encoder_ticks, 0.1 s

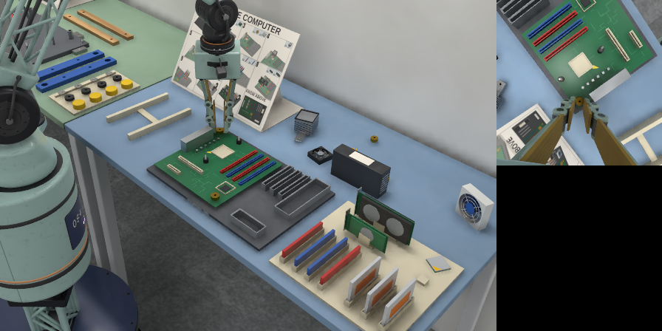R joints -29 28 133 0 19 -63, 503 260 832, 0 0 -100, -100 -3 0, 21. Torso joints 20. Base. Camera 595 -1118 1744, -1 79 -61, 100 1 1
1720,2367,3562,2045,2264,1336,21,20,0,0,2048

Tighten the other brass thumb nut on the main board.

1722,2368,3558,2046,2266,1576,0,20,0,0,2048
